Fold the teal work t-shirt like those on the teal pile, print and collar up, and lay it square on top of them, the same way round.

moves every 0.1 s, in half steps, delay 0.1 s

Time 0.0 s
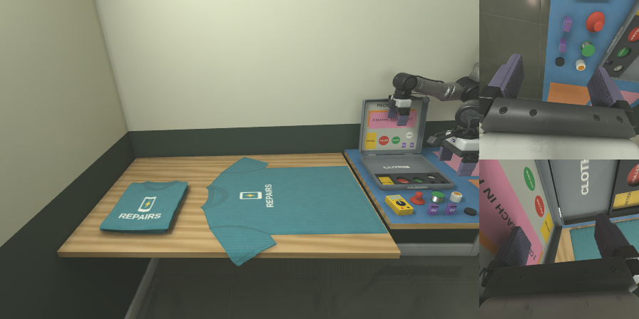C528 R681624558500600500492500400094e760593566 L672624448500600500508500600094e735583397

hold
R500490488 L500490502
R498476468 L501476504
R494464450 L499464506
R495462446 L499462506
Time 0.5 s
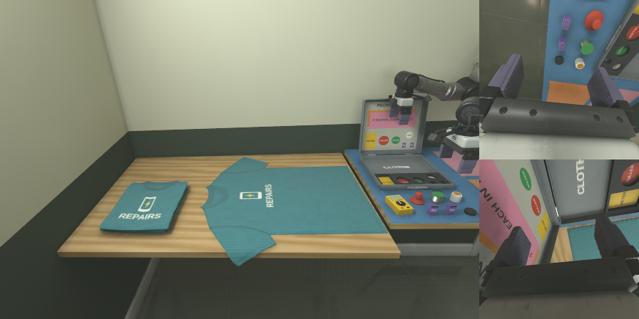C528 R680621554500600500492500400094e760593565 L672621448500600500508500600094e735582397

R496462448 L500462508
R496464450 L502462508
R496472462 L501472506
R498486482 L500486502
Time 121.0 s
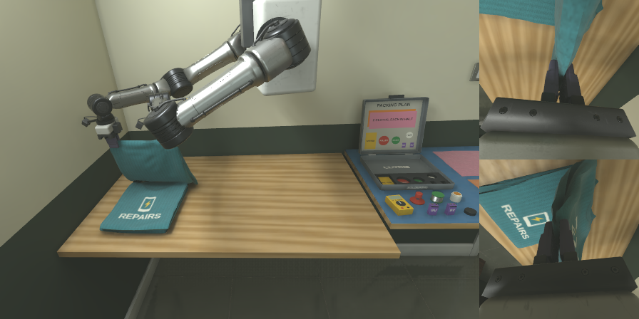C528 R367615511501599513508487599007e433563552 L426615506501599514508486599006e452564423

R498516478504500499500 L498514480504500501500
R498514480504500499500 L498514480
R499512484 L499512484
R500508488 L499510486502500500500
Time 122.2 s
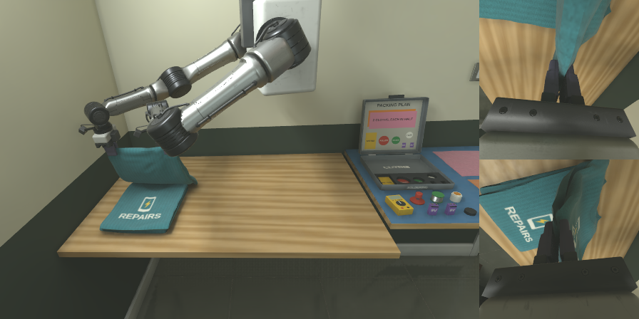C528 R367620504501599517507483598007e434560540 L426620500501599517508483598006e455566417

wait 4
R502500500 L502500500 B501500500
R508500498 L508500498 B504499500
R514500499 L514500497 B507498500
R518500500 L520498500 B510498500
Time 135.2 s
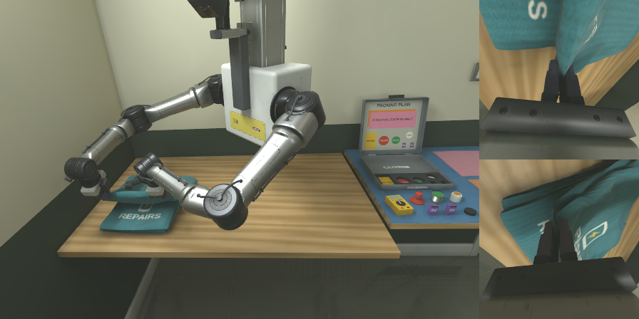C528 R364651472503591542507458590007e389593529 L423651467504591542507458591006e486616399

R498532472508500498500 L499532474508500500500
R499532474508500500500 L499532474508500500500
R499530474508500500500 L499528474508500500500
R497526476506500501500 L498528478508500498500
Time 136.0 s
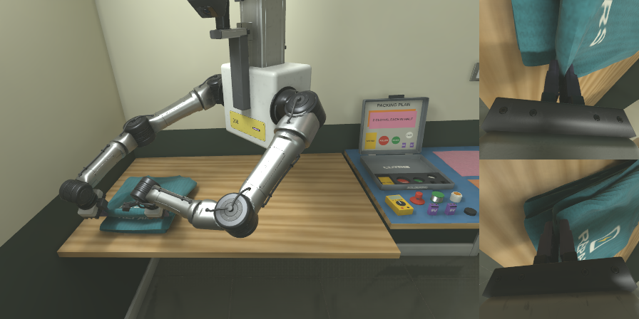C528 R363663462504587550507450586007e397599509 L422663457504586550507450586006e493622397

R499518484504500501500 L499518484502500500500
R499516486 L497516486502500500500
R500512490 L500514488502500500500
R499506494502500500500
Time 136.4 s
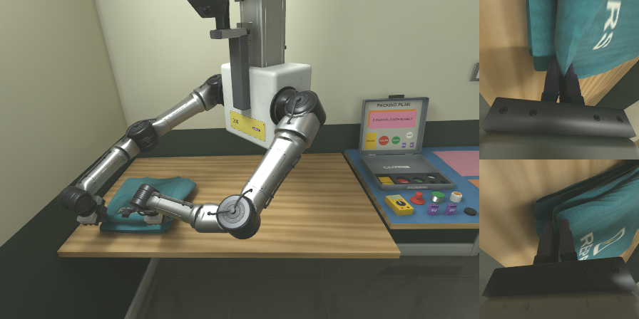C528 R363667459504585552507448585007e403601500 L422666454504586551507448585006e494623397

hold
hold
hold
hold
R501500496500498500505 L499500496500500500503
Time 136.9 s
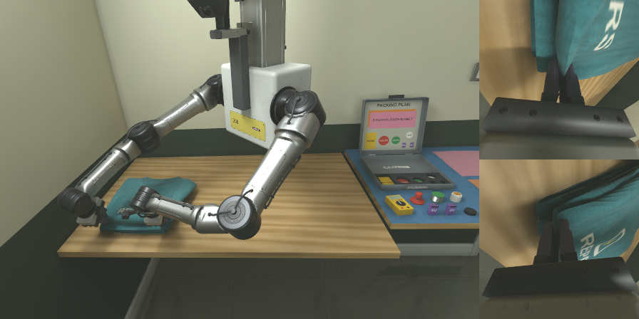C528 R363667458505585552507447585007e405602498 L422667454504585552507448585006e495623397

R501500494500500500509 L498500492500500500510
R501498494
R499496496500500500517 L501496496500500500518
R500494498 L502494498
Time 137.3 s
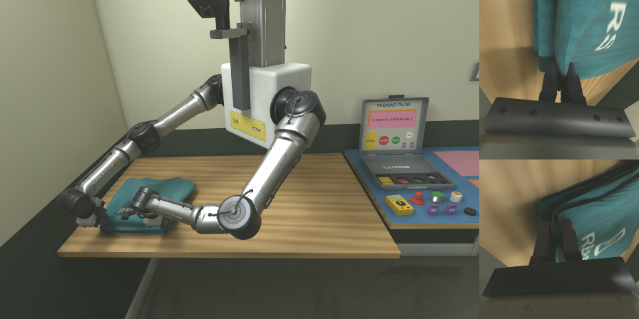C528 R363667457505585552507447585019e405602497 L422667453504585552507448585014e495623397

R500494498500500500507 L500492500500500500511
R500492498 L500492498
R499490494 L499488496
R498482490498500500500 L498482490
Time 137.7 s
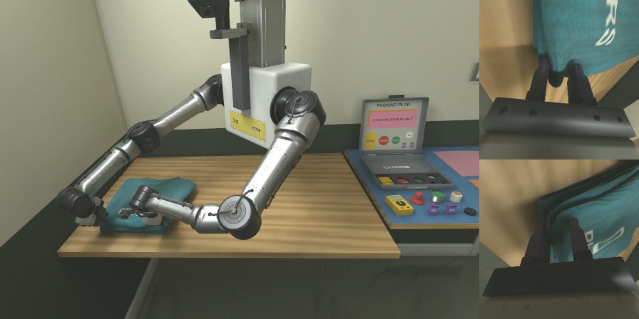C528 R363666457505585552507447585030e405601497 L422666452504585552507448585030e495623396

R499476486496500501504 L497476486498500500504
R499466484494500501500 L498468482494500501500
R498460482490500500506 L498458482490500500506e492468479
R499448484486500501500 L499448484484500501500
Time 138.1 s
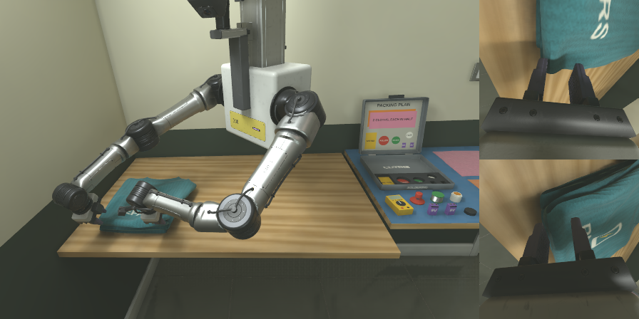C528 R363660454504587550507450587039e404598497 L422660449504587550507450587038e495620394

R498444492482500502504e458466553 L498442490482500502505
R500452508484500501500 L505450505484500501500
R503466524488500500507 L512464518488500500506
R507470533488500500500 L518466527488500500500
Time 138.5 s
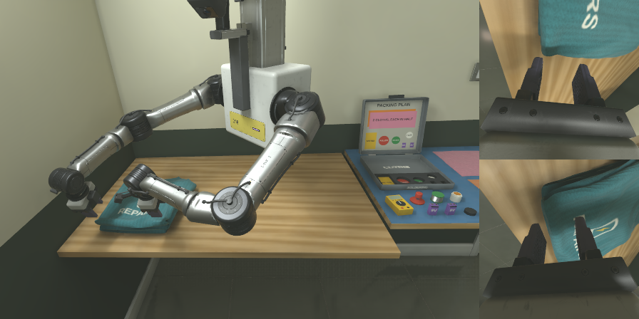C528 R362650454503592540507460592049e396592506 L422650448503592539507461592049e492612391

R508464537486500501507 L521458532488500500508
R507458544485502499500 L522452536486500501500
R506454548484502499509 L524448540484500501508
R508452551484500499500 L527444541482502500500
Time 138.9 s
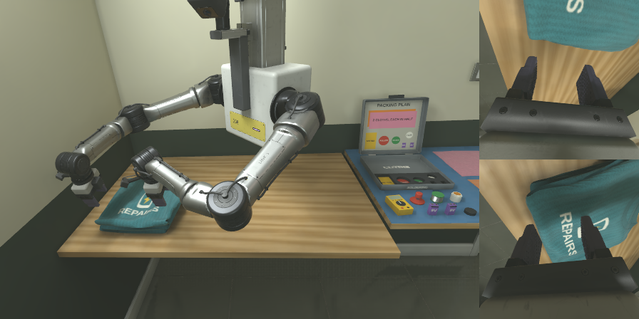C528 R364642462502595530508470595063e390590522 L426641455502595530507470595063e489608391

R509450553482500502509 L529442543482502500509
R509448553482500502500 L527440543482500502500
R509448553482500500507 L527440543482500502508
R508450551484500499500 L527442543482500502500
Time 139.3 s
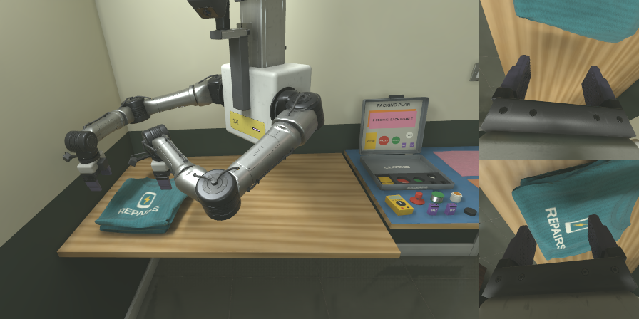C528 R366632472501598517508483598080e386586541 L432629464501598517508483598080e483601393

R508452547484500499507e499478576 L527446541484500499506e460436522
R507456544486500501500 L524450538485500499500e462412516
R506458540486500501504 L521452532486500501504e468414515
R505466534488500500500 L520460527488500500500e475440519
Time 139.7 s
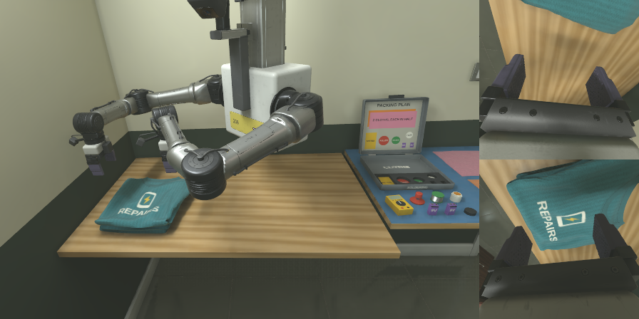C528 R367622482500600506508494600094e386582557 L437618472500600506508494600093e475588398

R504474530490500500500 L517468523490500500500e481454518
R503484516 L509482514e488466513
hold
hold
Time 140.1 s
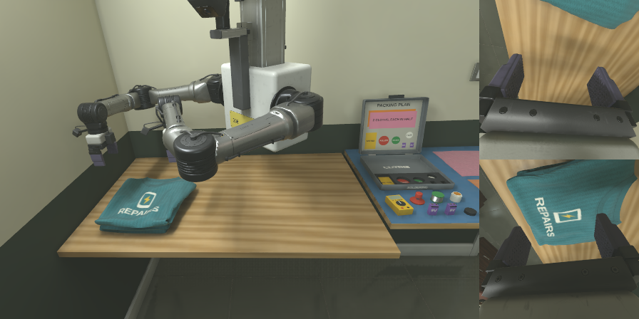C528 R368617487500600500508500600094e387580566 L440612476500600500508500600094e471577401

hold
R500498510501500504500 L494498511501500494500
R498494519500500512500 L488496523500500488500
R498490529502500518500 L484494534499502484500e475480538
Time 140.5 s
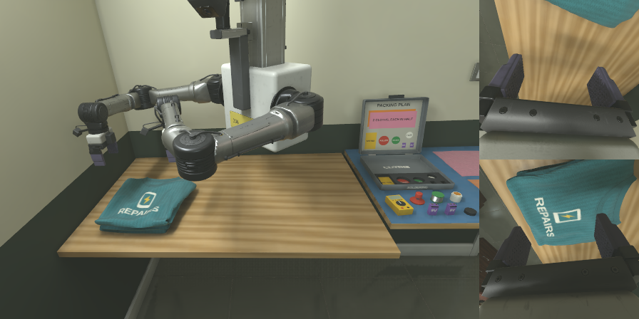C528 R368617488498600500508500600094e387580566 L439612477503600500508500600094e470577402

R499490533502500520500 L481494538498500480500e472464544
R499488535502500522500 L480494541498500478500e470468553
R497486535501500524500 L478494543497500476500e471472559
R497488535501500524500 L478494543499500476500e474472560
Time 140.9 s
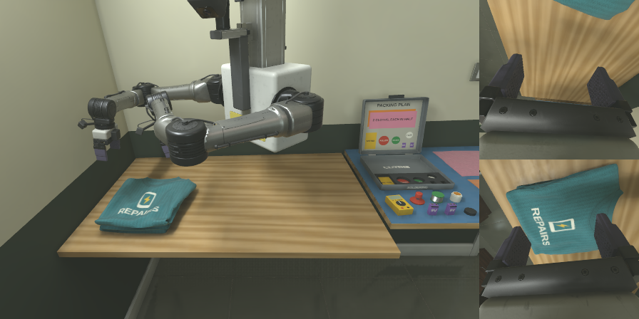C528 R368614494483598502508500600094e388578573 L436611485517598498508500600094e464572411

R499488533502500522500 L480492541500500478500e477474558
R499492527502500518500 L484496534498500482500e483482548
R498488523501500514500 L487494527499500486500e485476546
R499496515502500508500 L491498516e493484524
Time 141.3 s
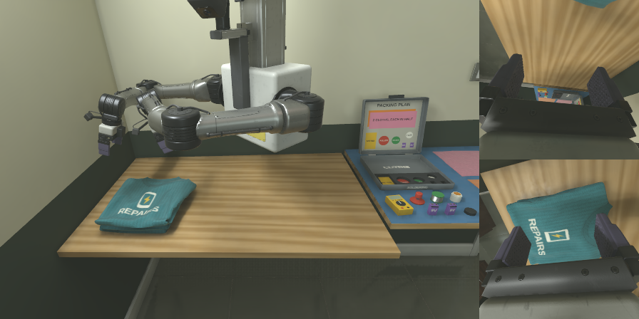C528 R368612501468595502508500600094e390577580 L432610493532595497508500600094e460567423

L497498505500500498500e498492509
hold
R500504498500500500500
hold
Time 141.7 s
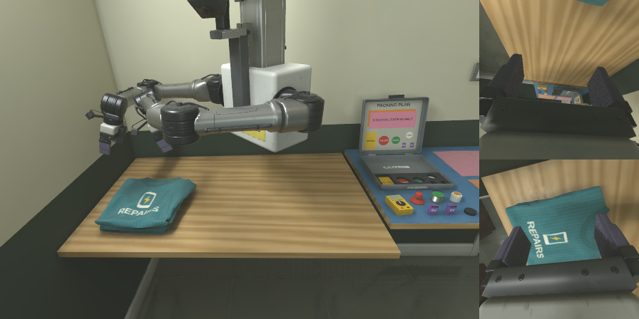C528 R368612502466594503508500600094e391577582 L431609494534594497508500600094e459564427

hold
hold
L500496500
Re500496502 L500492500e500492500
L500490500e500488500
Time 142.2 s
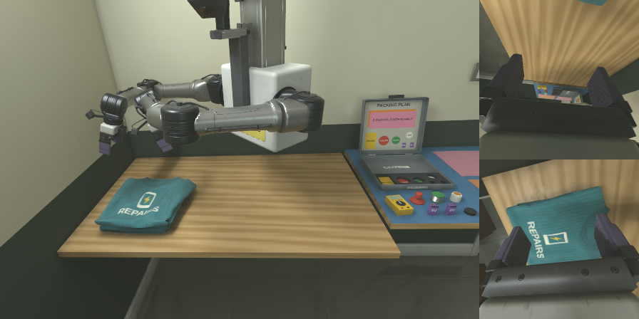C528 R367612502466594503508500600094e391577582 L431609494534594497508500600094e459564426

R500502500e500490502 L500488500e500486500
Re500490502 L500486500e500486500
Re502488502 L500482500e500482502
Re502488502 L500480500e500480500
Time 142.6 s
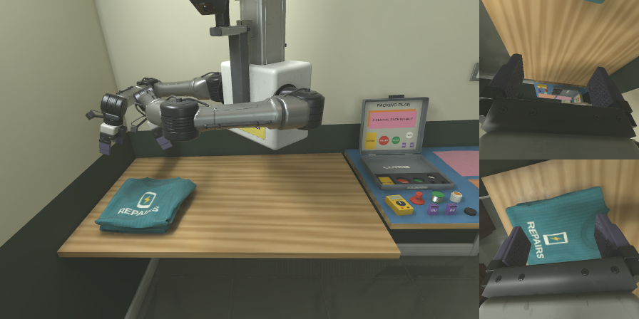C528 R367612502466594503508500600094e391575582 L431606494534594497508500600094e459562426

Re502486502 L500478500e500478500
Re502484502 L500476500e500476502
Re500482502 L500474500e500472500
Re502480502 L500470500e500468500
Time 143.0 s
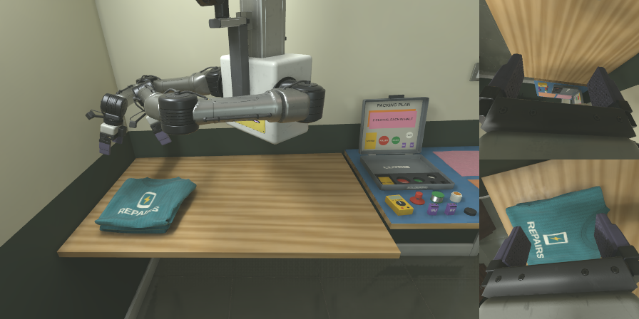C528 R367612502466594503508500600094e391572582 L431601494534594497508500600094e459557426

Re502478502 L500466500e500466500
Re502476500 L500464500e500466500
Re502478500 L500464500e500466500
Re502476500 L500462500e500462500
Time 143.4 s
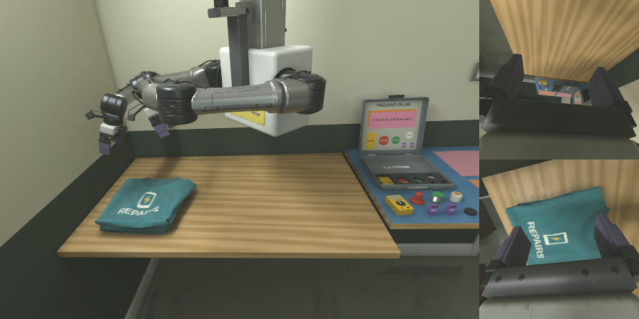C528 R367612502466594503508500600094e392568582 L431594494534594497508500600094e459550426

Re502474500 L500460500e500458500
Re502472500 L500460500e500458500
Re502472500 L500458500e500456500
Re502472498 L500456500e500456500
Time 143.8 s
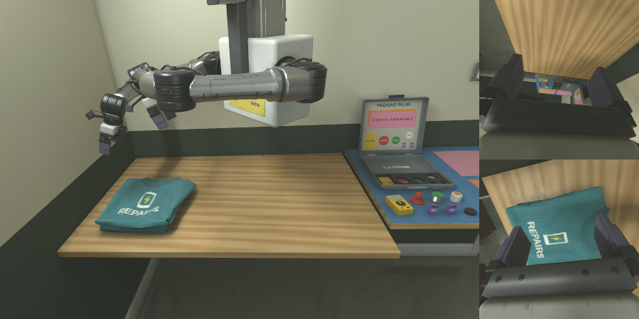C528 R367612502466594503508500600094e392562582 L431586494534594497508500600094e459542426

Re502470498 L500454500e500454500
Re502470498 L500452500e500454500
Re501472496 L500452500e500452500
Re501474496 L500450500e500454500
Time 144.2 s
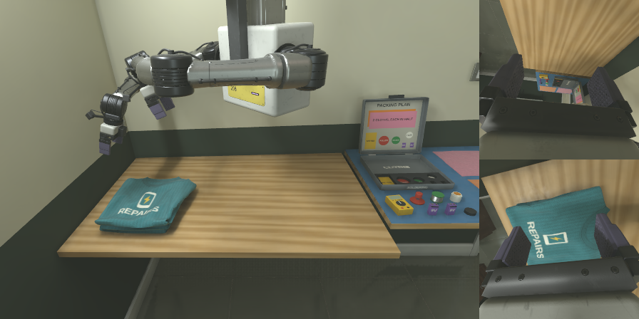C528 R367612502466594503508500600094e392556581 L431576494534594497508500600094e459532426

Re501474496 L500450500e500454500
Re503474495 L500450500e500454500
Re503474495 L500452500e500454500
Re503472495 L500452500e500454500
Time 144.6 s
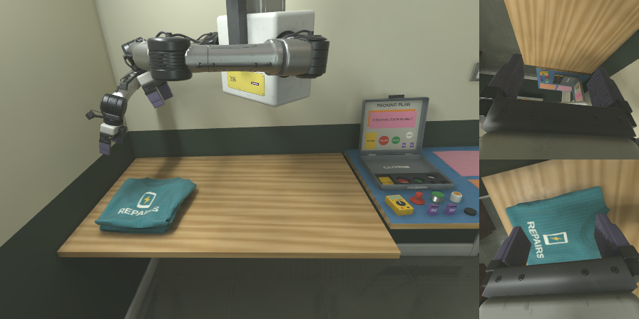C528 R367612502466594503508500600094e393551580 L431566494534594497508500600094e459523426

Re503472493 L500454500e500454500
Re503472493 L500454500e500452500
Re502472491 L500454500e500452500
Re502472491 L500454500e500454500
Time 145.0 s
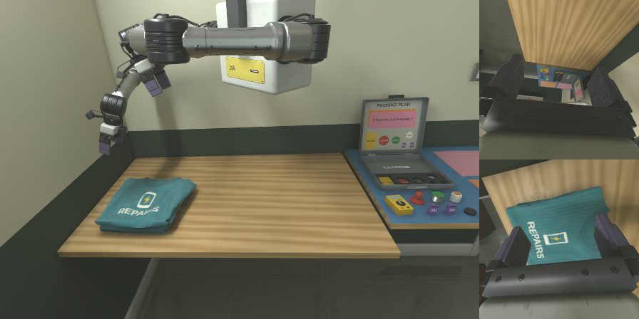C528 R367612502466594503508500600094e393545578 L431556494534594497508500600094e459513426

Re502472491 L500454500e500454500
Re502474491 L500456500e500456500
Re502476491 L500458500e500458500
Re505478493 L500460500e500460500
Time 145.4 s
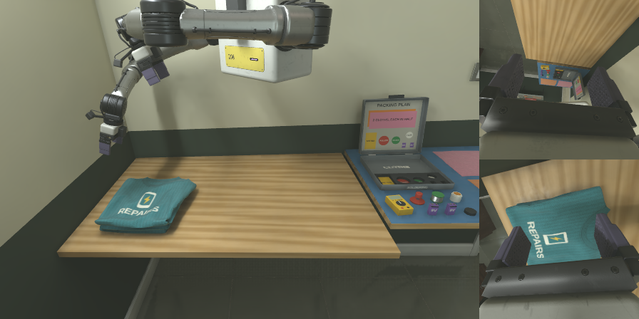C528 R367612502466594503508500600094e394540576 L431547494534594497508500600094e459504427

Re504476491 L500458500e500458500
Re504474489 L500458500e500456500
Re504474489 L500458500e500456500
R500500502e504476491 L500460500e500458500
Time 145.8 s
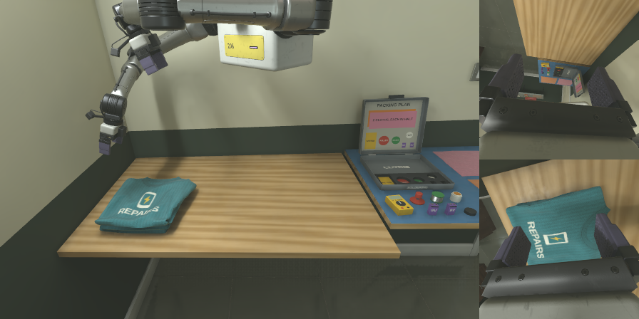C528 R367612502466594503508500600094e394535574 L431538494534594497508500600094e459495427

Re504478491 L500462500e500462500
Re504480491 L500464500e500464500
Re506480489 L500466500e500464500
R500498500e506478489 L500468500e500464500
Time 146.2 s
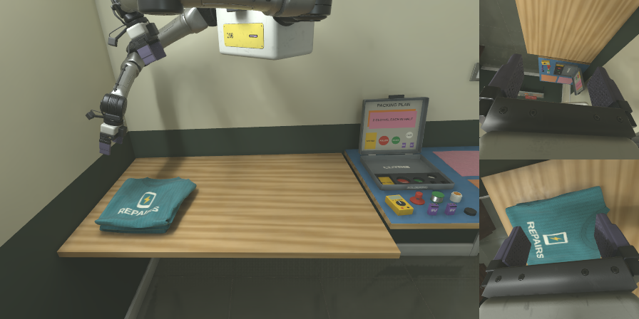C528 R367612502466594503508500600094e395530572 L431530494534594497508500600094e459487427

Re504480489 L500470500e500468500
Re504484491 L500474500e500474500
Re503488493 L500476500e500476500
Re503488493 L500476500e500476500
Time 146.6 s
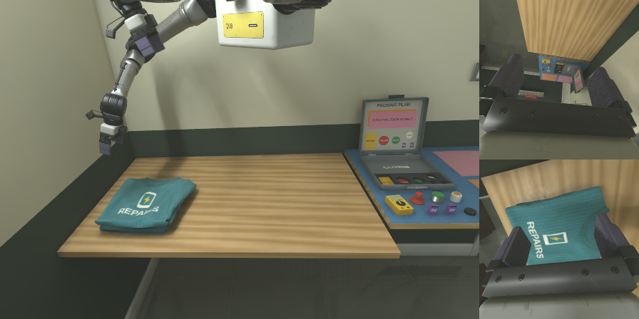C528 R368612502466594503508500600094e396527570 L431525494534594497508500600094e459480427

Re503490495 L500480500e500482500
Re503490495 L500482500e500484500
R500498500 L500486500e500486500
R500498500 L500488500e500488500
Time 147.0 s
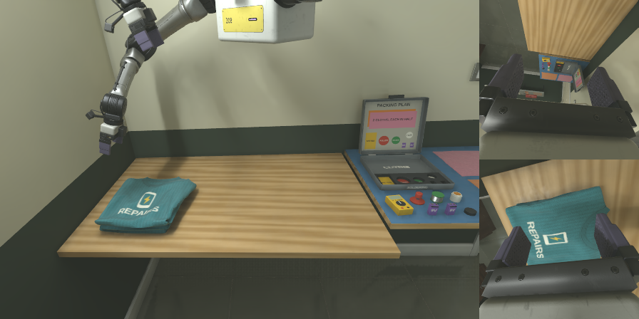C528 R367612502466594503508500600094e397524568 L431521494534594497508500600094e459476427

R500498500 L500492500e500492500
L500494500e500494500
hold
hold
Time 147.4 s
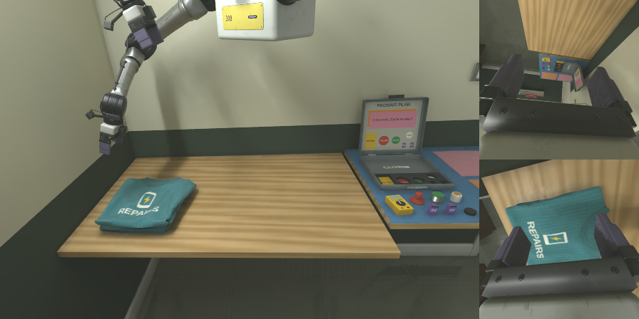C528 R367612502466594503508500600094e397524568 L431519494534594497508500600094e459474427

hold
R527506503493510504497
R555512507487520507494
R573518510484526509500
R569516508484526509497
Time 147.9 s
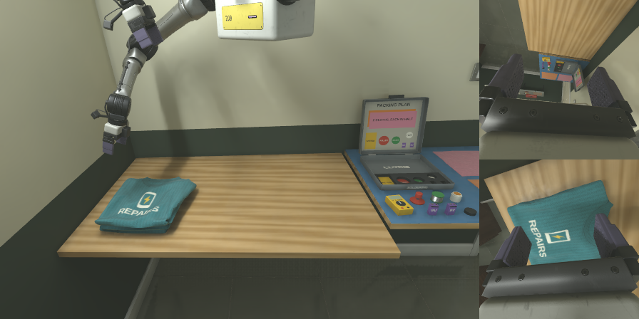C528 R373613503464593501514504599088e399525570 L431519494534594497508500600094e459474427

R569518508484526509500
R569518508484524509497
R571518508484524509500
R569516508484524509497
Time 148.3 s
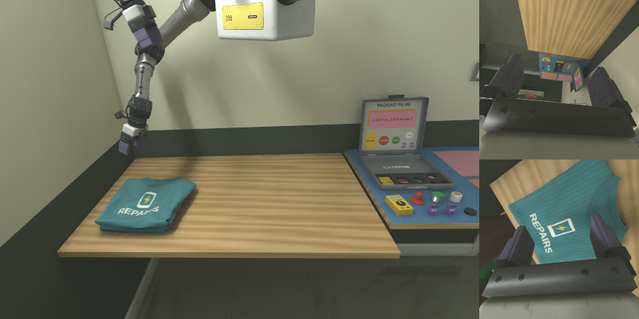C528 R387617504457590497531518593082e404531575 L431519494534594497508500600094e459474427

R569518508484524509500
R567518509484524509497
R569516508484526509500
R569516508481526508497
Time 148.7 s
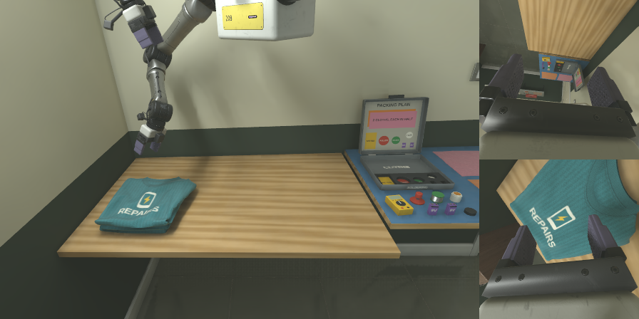C528 R401620506451587495545531584076e410538578 L431519494534594497508500600094e459474427

R569518508483524508500
R569518510484524509497
R569516508484524509500
R567518511484524509500e542536498
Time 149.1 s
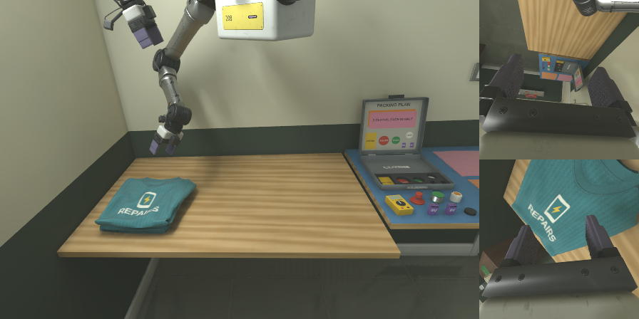C528 R415624508444583494557544570070e419546579 L431519494534594497508500600094e459474427

R553526510486524509500
R540536508486522509495
R532542508487520507500
R532544506487520507500
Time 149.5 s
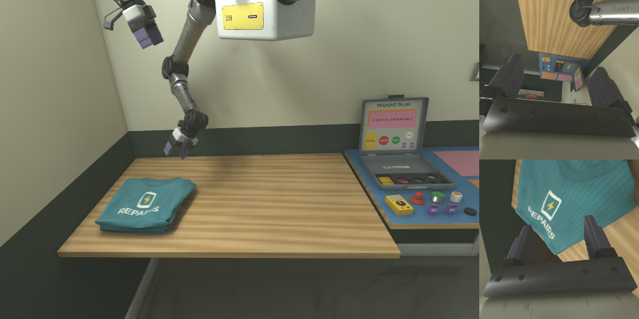C528 R427629510438578495564555554065e428554578 L431519494534594497508500600094e459474427

R530544506487520507500
R532542506485520507495
R532542508485520507500
R532542508487520507500
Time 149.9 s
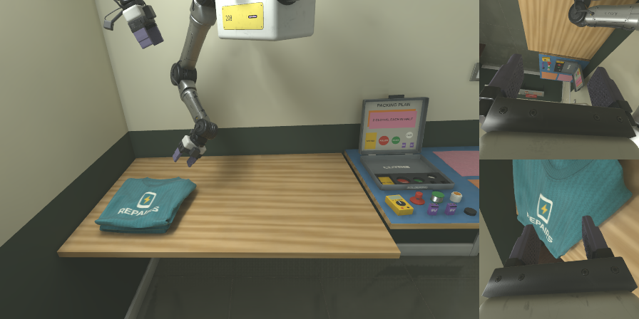C528 R432637511434575496568561541061e437560576 L431519494534594497508500600094e459474427

R532542508487520509500
R532542508487520509495
R532542508487520507500
R532542506485520507500e542520475
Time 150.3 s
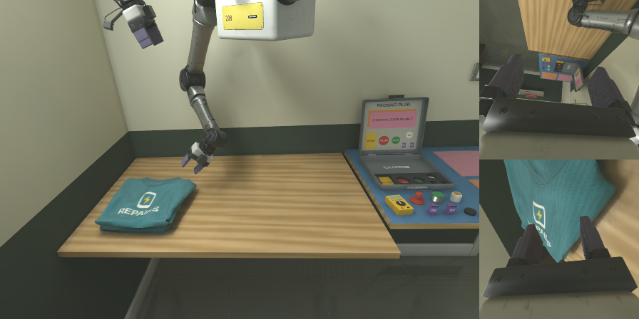C528 R439646512429571499568569524056e447565573 L431519494534594497508500600094e459474427

R532542508485520507500
R532542506487520507495
R533542510487520507500
R530538508487520507500
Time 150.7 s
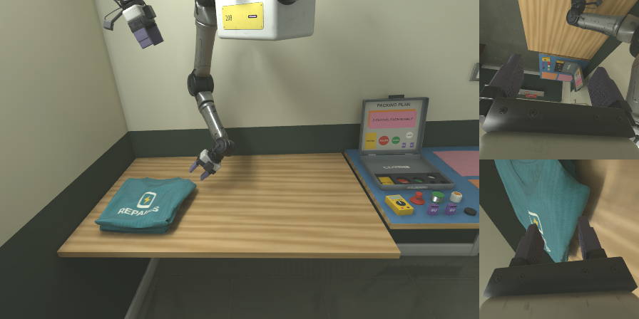C528 R446656514425567503567574505050e456570568 L431519494534594497508500600094e459474427

R520524506
R506510501498504500500
hold
hold
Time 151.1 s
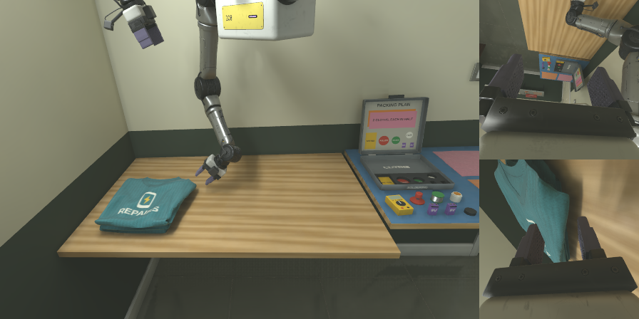C528 R451661515424565506564576495050e463572564 L431519494534594497508500600094e459474427

R496506499501500504500
R490516500500500508503
R487522498500500512500
R487526498501500514505
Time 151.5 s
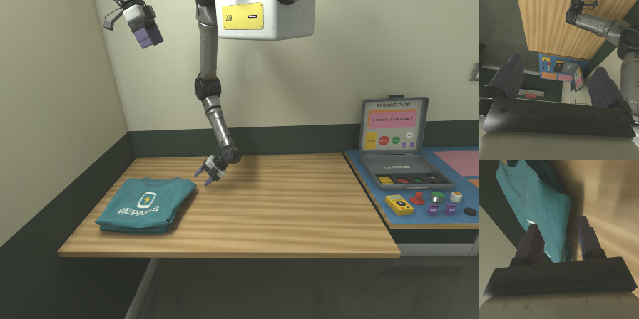C528 R449663515422562506562578495050e463572562 L431519494534594497508500600094e459474427

R485528499501500514500
R485528499501500514500
R485526499502500512500
R487520498502500510500
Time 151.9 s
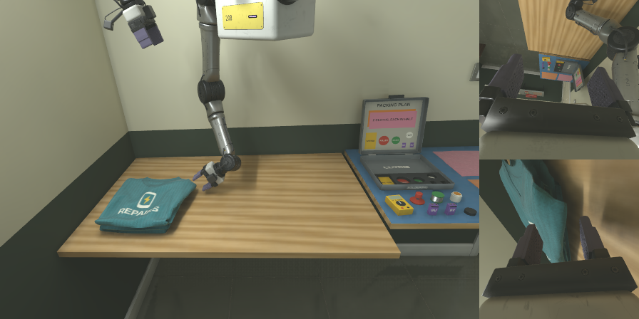C528 R446668515416554507554584495055e468574552 L431519494534594497508500600094e459474427

R486510501
R482502502
R474500503
R470500502
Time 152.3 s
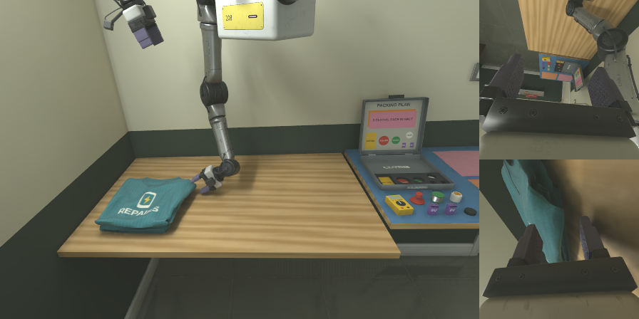C528 R443671515414550507550587496055e471574546 L431519494534594497508500600094e459474427

R470500502
R470500502
R472500504
R478500502500500502500
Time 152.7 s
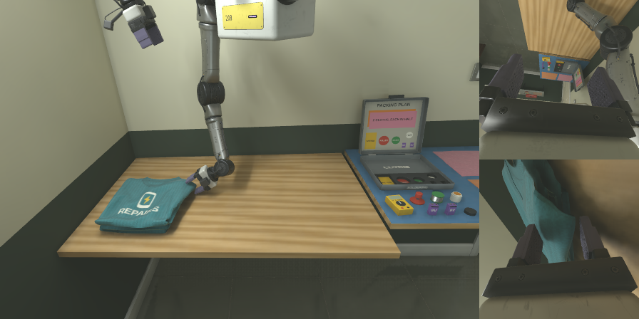C528 R437671515414550507550586496055e467574547 L431519494534594497508500600094e459474427

R488500500
hold
hold
hold
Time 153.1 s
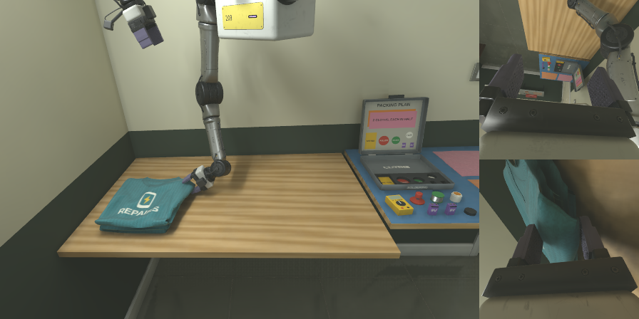C528 R434671516413550507549587496055e466574546 L431519494534594497508500600094e459474427

R502496502500500500490
R502492502500500500490
R502490502500500500490
R502490500500500500490
R504490499500500500490
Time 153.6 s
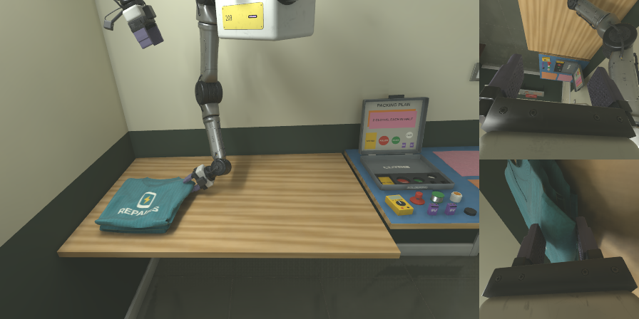C528 R434670516413550507550587496045e465574549 L431519494534594497508500600094e459474427

R504490499500500500490
R502490500500500500460
R500490500500500500460
hold
